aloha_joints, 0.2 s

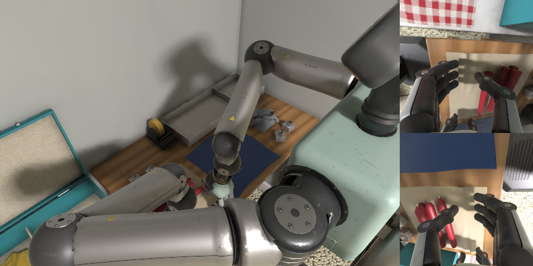R joints 96 -8 -114 108 -71 -14 27, 380 77 35, 22 -1 -98, -98 1 -22, 29, tips 0 -24 145, 23 22 147, 0 23 147, -23 22 146. L joints 99 55 -126 137 -62 -29 -16, 380 248 35, 22 -1 -98, 98 -1 22, 30, tips 0 25 145, 23 -23 147, 0 -23 146, -23 -22 147. Torso joints 706. Base. Camera -5 495 886, 53 -50 -69, -70 -71 -3
[1.728, 0.968, -2.198, 2.385, -1.087, -0.501, -0.277, 0.24, 0.000, 0.025, 0.145, 0.023, -0.023, 0.147, 0.000, -0.023, 0.146, -0.023, -0.022, 0.147, 1.671, -0.148, -1.987, 1.892, -1.232, -0.236, 0.463, 0.23, 0.000, -0.024, 0.145, 0.023, 0.022, 0.147, 0.000, 0.023, 0.147, -0.023, 0.022, 0.146, 0.706, 0.000, 0.000, 0.000]

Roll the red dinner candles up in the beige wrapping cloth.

[1.683, 0.988, -2.169, 2.405, -1.094, -0.576, -0.281, 0.28, 0.000, 0.029, 0.145, 0.023, -0.027, 0.147, 0.000, -0.027, 0.146, -0.023, -0.027, 0.147, 1.672, -0.169, -2.001, 1.905, -1.243, -0.281, 0.501, 0.27, 0.000, -0.028, 0.145, 0.023, 0.026, 0.147, 0.000, 0.027, 0.147, -0.023, 0.026, 0.146, 0.710, 0.000, 0.000, 0.000]
